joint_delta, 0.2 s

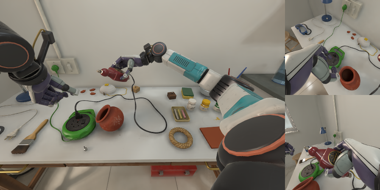R joints 38 70 -16 93 118 -53 8, 574 -336 976, 8 78 -62, 98 6 21, 67, tips 14 11 122, 20 94 122, 3 92 123, -13 94 121, -28 99 99. L joints 91 14 -67 101 64 -94 121, 536 -120 972, -9 -59 -80, -82 -41 40, 12, tips 17 -26 104, 18 -70 105, 7 -36 86, -9 -31 77, -18 -31 67. Torso joints 279. Camera 140 -63 1201, 57 -59 -58, -72 -70 0

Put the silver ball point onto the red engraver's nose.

R501501500501500500501485t503547482i500483502m501478498r500493501 L505511473526488494444501t500500500i500500500m500500500r500500500l500499504
